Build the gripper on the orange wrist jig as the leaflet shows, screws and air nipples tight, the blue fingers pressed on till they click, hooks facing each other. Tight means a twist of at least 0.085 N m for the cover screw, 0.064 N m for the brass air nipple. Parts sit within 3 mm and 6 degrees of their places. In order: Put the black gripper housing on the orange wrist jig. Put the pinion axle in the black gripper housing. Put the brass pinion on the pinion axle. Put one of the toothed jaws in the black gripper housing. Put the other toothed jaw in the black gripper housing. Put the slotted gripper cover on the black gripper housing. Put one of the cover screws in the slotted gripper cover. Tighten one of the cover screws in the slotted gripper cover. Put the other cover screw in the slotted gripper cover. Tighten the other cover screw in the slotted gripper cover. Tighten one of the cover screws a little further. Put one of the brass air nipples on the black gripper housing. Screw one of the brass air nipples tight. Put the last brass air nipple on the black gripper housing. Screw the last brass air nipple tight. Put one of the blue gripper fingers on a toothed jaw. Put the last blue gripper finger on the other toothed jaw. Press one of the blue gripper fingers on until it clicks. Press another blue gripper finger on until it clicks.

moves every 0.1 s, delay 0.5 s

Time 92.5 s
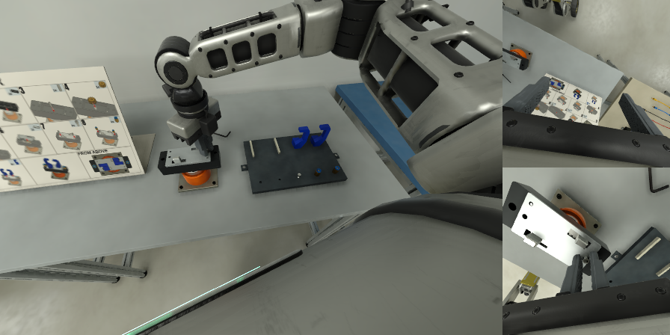C555 R470586324500600500529500596014e541518330 L383493257500600500408500460110e407467196 E477554

hold
hold
hold
R499500500500504500500
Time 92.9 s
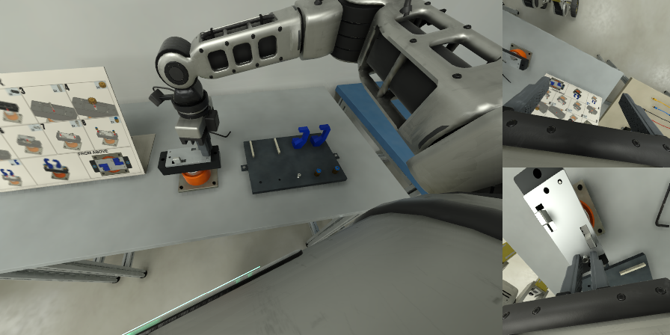C555 R470586324500600500507500600014e541518330 L383493257500600500408500460110e407468196 E477554

R499501500500525500500
R499501500500547501500e499494499
R500501501500558501500
R500501501500561500500
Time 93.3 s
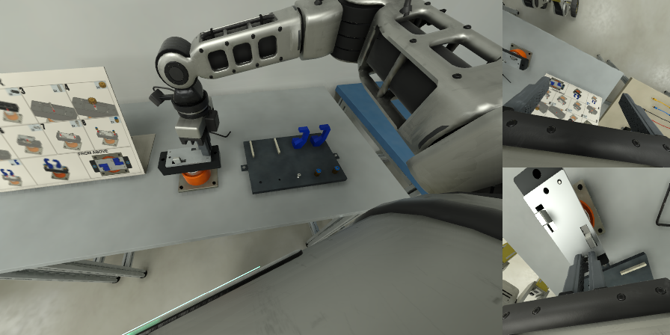C555 R470586324500600500508500600009e541518330 L383493257500600500408500460110e407468196 E477554

R500501501500562500500e497495499
R500501501500562500500
R500501501500561500500
R500501501500561499500e498495499
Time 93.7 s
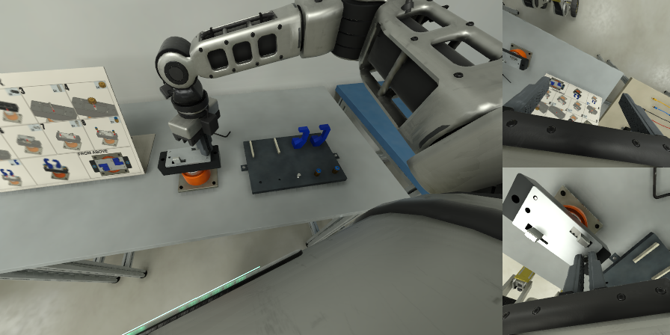C555 R470586324499600500560500580009e541517330 L382493257500600500408500460110e407467196 E477554

R500501501500561499500
R500501501500561500500
R501501501500561500500e498492498
R501501501500561500500
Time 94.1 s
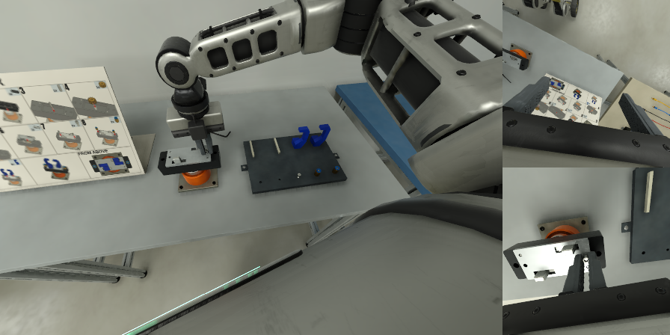C555 R470586324499600500600501503009e540515329 L383493257500600500408500460110e407468196 E477554

R501501501500562499500
R501501501500561499500
R501501500500561499500e497492498
R501501500500561499500
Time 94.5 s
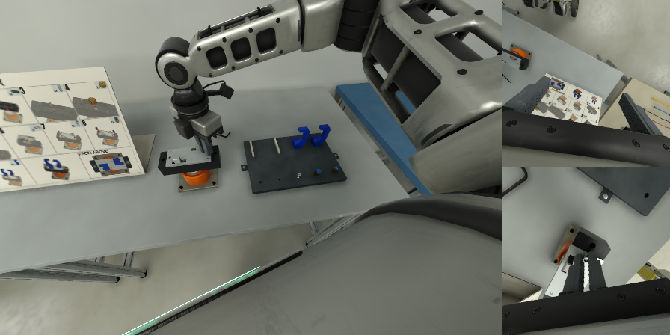C555 R470586324500600500556500417009e540513329 L382493257500600500408500460110e407467196 E477554

R501501500500561499500e496490497
R501501500500561500500
R501501500500561500500
R501501500500561500500e497491497
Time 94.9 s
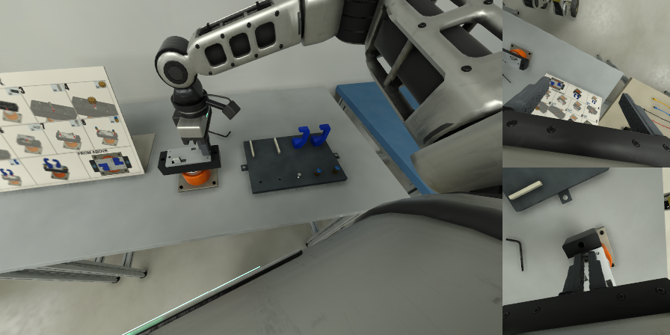C555 R470586324500600500481500402009e539510328 L383493257500600500408500460110e407467196 E477554

R500501500500561500500
R500501500500561500500
R500501500500561500500e495489495
R500501500500561500500
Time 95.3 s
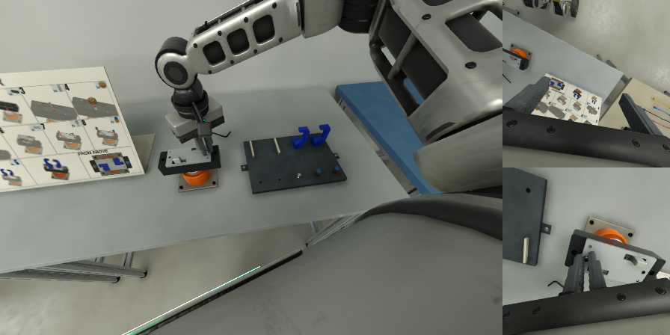C555 R470586325500600500407500464009e538507327 L383493257500600500408500460110e407468196 E477554

R500501500500561500500
R500501500500557500500e494489495
R500501500500536500500
R500500500500514500500
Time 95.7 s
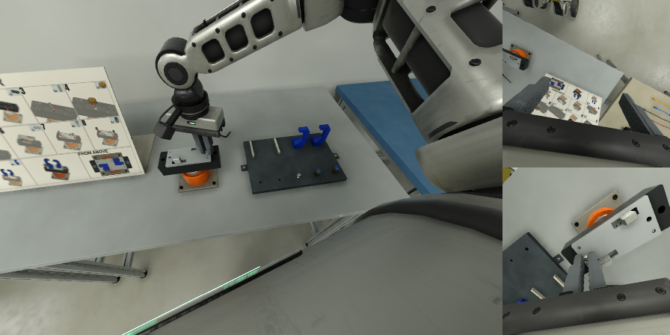C555 R470586324500600500414500550009e536503325 L382493257500600500408500460110e407467196 E477554

hold
hold
R500500500500499500510
R500500500500499500505
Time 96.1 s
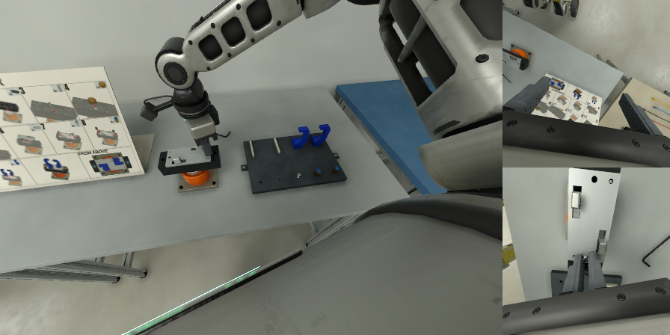C555 R470586324500600500461500592009e535499324 L383493257500600500408500460110e407468196 E477554

hold
hold
R500500500500496500500
R500500500500476500500
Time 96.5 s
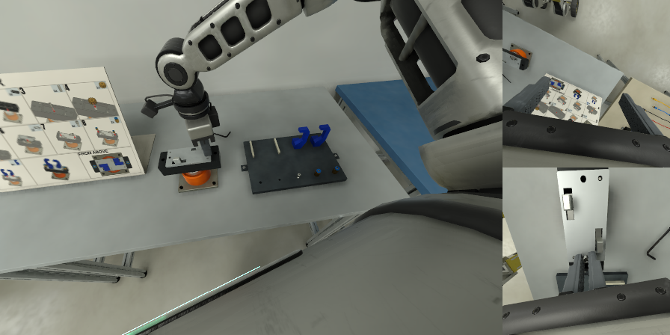C555 R470586324500600500463500593019e535499323 L383493257500600500408500460110e407468196 E477554

R500500500500453500500e503509504
R500500500500441500500
R500500500500439500500
R500501500500439500500e503510504
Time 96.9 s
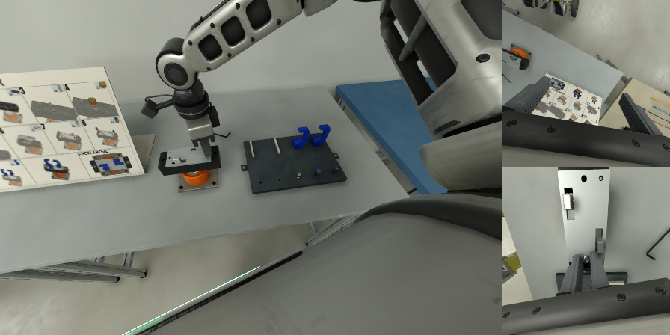C555 R470586324500600500457500590014e535499324 L383493257500600500408500460110e407468196 E477554

R500501500500439500500
R500500500500439500500
R500500500500439499500e502509503
R500500500500439500500
